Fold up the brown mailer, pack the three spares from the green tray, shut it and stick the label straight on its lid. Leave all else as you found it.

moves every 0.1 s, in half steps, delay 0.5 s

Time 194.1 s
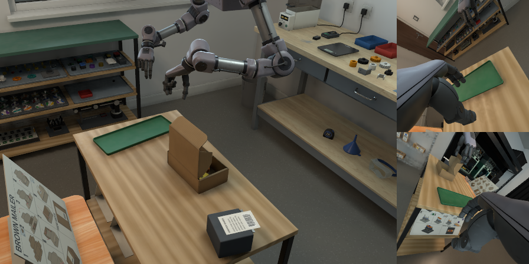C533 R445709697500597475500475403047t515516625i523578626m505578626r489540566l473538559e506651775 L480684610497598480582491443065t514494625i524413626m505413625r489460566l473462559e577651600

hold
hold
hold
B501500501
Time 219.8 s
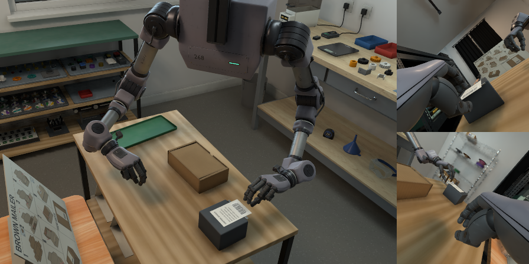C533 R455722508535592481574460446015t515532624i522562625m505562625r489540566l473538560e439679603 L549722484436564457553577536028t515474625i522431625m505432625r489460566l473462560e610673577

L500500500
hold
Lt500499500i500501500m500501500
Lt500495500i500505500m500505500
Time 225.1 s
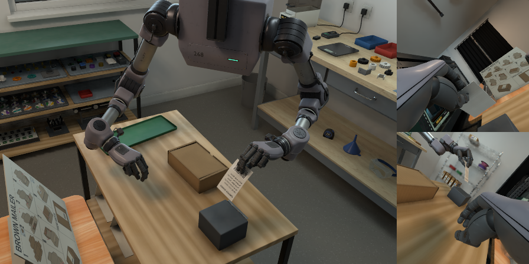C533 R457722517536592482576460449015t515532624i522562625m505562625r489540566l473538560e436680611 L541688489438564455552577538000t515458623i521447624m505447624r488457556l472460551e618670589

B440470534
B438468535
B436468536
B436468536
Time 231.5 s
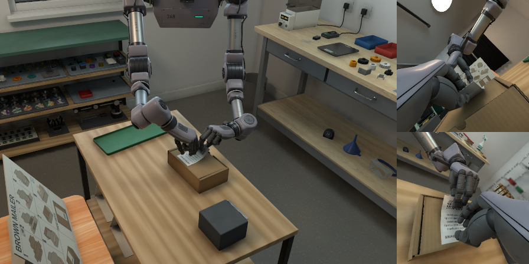C533 R497719546505600501600495501015t515532624i522562625m505562625r489540566l473538560e445664616 L511721556439564453555577534000t516459623i521447624m505447624r488457556l472460551e547684658

R501520504
Rt497500500
L499500502
R500518506501500498500t496499500
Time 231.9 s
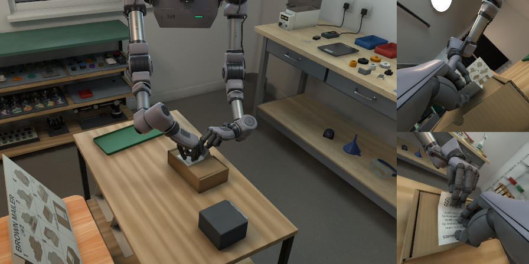C533 R498722544505600500600495501015t516532624i522562625m505562625r489540566l473538560e446662614 L511721556440564453555577534000t515458623i521447624m505447624r488457556l472460551e547684657

R500518506t495499501
hold
Rt495499501
Rt494499500
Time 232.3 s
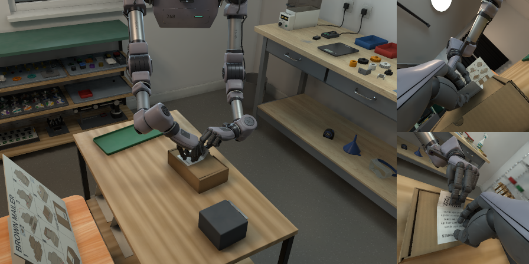C533 R498723544504600500600496501014t518532624i522562625m505562625r489540566l473538560e446661613 L511721556440564453555577534000t515458623i521447624m505447624r488457556l472460551e547684658

L502500501
Rt493498500
hold
hold
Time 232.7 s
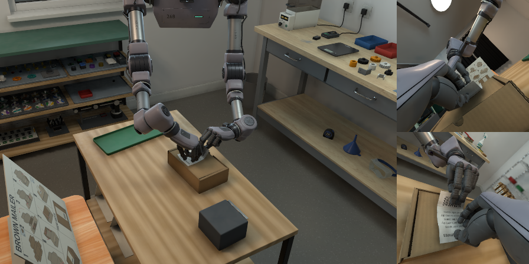C533 R499723544505600500600495501014t517533624i522562625m505562625r489540566l473538560e446661613 L511721556440564452555577534000t515458623i521447624m505447624r488457556l472460551e547684658

Rt493498501 L501500503t501496499i500504499m500502499
Lt499500500i500501500m500501500
L501500503501500498500t500501500i500499500m500499500
L501498503
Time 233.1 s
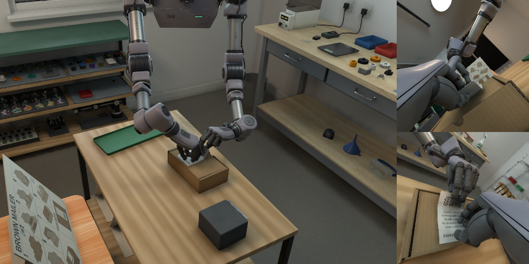C533 R498723544504600500600495501014t516533624i522562625m505562625r489540566l473538560e446661613 L511721556440564453555577534000t515458623i521447624m505447624r488457556l472460551e547684658

Rt493497500 L502496501t500501500i500498500m500498500
Lm500498500
Rt493496500 Lt501506500i500495500m500494500
Lt501509500i501494500m500493500r500502505l500501504
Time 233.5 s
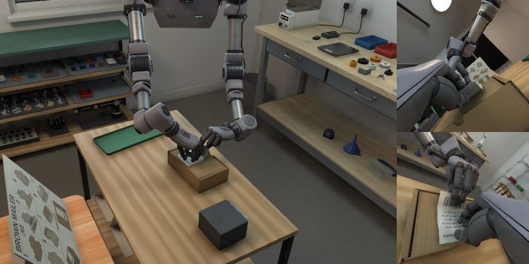C533 R499722544504600500600495501014t516533625i522562625m505562625r489540566l473538560e446661613 L511721556440564453555576534000t515460624i521447625m505447625r488457556l472460551e547684658

Lt500510501m500494501r500503506l501503505
Lt500508501i500496501r500503507l501502506
Rt495495501 Lr500501505l500501505
L503500503r500500504
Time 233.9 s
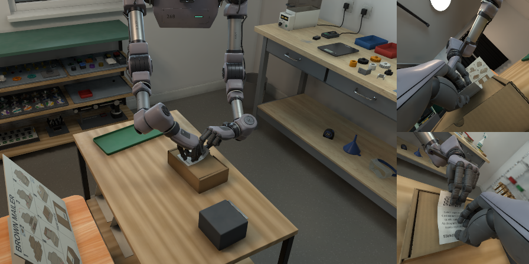C533 R499723544505600500600495501014t514533624i522562625m505562625r489540566l473538560e446661613 L511721556440565453555576534003t515462624i521444625m505444624r488457556l472460551e547684658

L508498507l500500502
Rt495494502 L516496514501500503500
L525496519t500499500
L531494521t500497500
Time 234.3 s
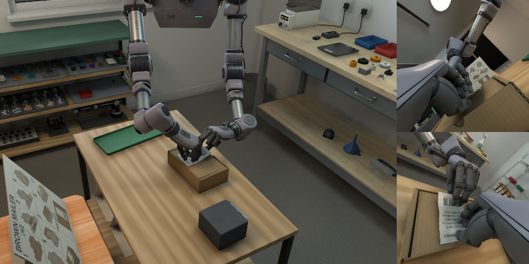C533 R499723544505600500600495501013t514533624i522562625m505562625r489540566l473538560e446662613 L511721556440564453555576534018t515471624i522438625m505438625r489460564l473462557e547684658

Rt496494501 L537490527
L544484532t500498500
L547478535
L546474533
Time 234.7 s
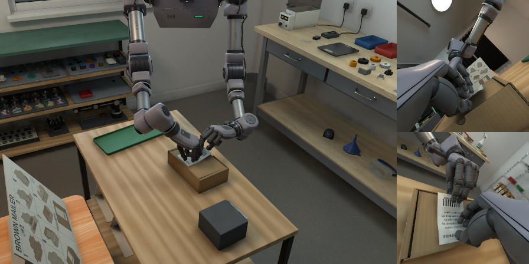C533 R499722544505600500600495501014t514533625i522562625m505562625r489540566l473538560e446661613 L514720558439564453554577534019t515472625i522438625m505438625r489460566l473462559e549685660

Rt496494501 L528482522
L508494507
Rt497494500
L500500500
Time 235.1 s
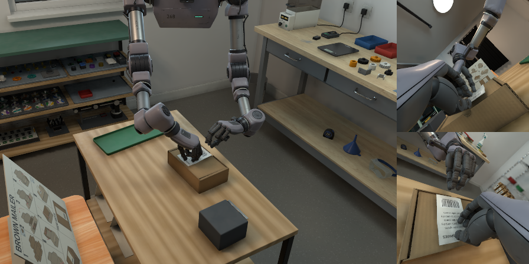C533 R499722544505600500600495501014t514532625i522562625m505562625r489540566l473538560e446661613 L521717564439564453554577534017t515469625i522438625m505438625r489460566l473462559e553686666

hold
R496514505
R496504505
R501494509t497494502
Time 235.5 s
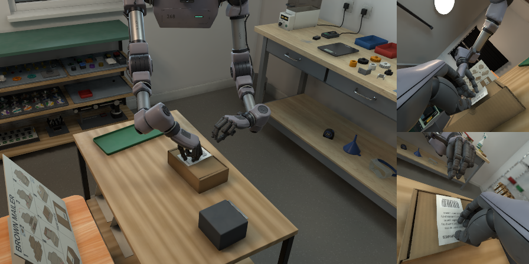C533 R499722544505600500600495501014t515532624i522562625m505562625r489540566l473538560e446661613 L526714567439564453554577534016t516469624i522438625m505438625r489460566l473462559e557687671

R516486516
R532486524t501500501
R538500526t503505499
R534514524
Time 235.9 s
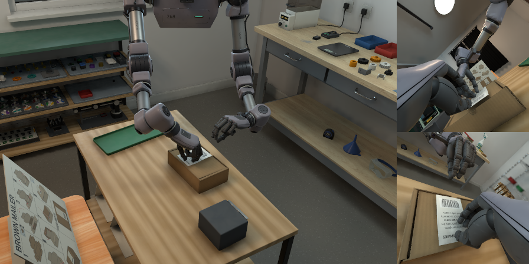C533 R499723544505600500600495501015t514532624i522562625m505562625r489540566l473538560e446661613 L526714567439564453554577534016t516469624i522438625m505438625r489460566l473462559e557687671

R516520514500502500500t502504499
R505520504
R500516500
R499512502
